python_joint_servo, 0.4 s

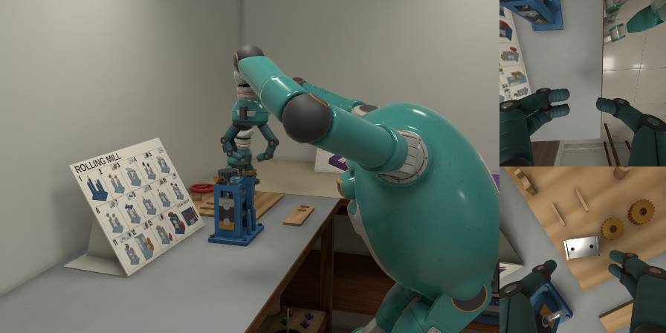R joints 119 78 -91 117 -90 80 17, 490 -246 885, 13 -11 -98, -68 -73 -1, 78, tips 0 -48 145, 12 47 146, -12 47 146. L joints 125 79 -63 114 -61 107 -133, 411 211 1076, 0 1 -100, -93 36 1, 34, tips 0 26 130, 12 -25 130, -12 -25 130. Torso joints 393. Base. Camera 313 1592 1369, 7 -97 -22, -100 -7 -1
right.servo_j([2.070, 1.368, -1.593, 2.040, -1.566, 1.390, 0.300])
right.gripper.move(0.078)
right.move_thumb(0.000, -0.048, 0.145)
right.move_index(0.012, 0.047, 0.146)
right.move_middle(-0.012, 0.047, 0.146)
left.servo_j([2.187, 1.386, -1.094, 1.982, -1.073, 1.869, -2.313])
left.gripper.move(0.034)
left.move_thumb(0.000, 0.026, 0.130)
left.move_index(0.012, -0.025, 0.130)
left.move_middle(-0.012, -0.025, 0.130)
torso.move(0.393)
base.move(0.000, 0.000, 0.000)

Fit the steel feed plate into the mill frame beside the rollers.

right.servo_j([2.043, 1.363, -1.602, 2.049, -1.608, 1.365, 0.254])
right.move_middle(-0.012, 0.046, 0.146)
left.servo_j([2.189, 1.385, -1.093, 1.980, -1.072, 1.871, -2.313])
torso.move(0.392)
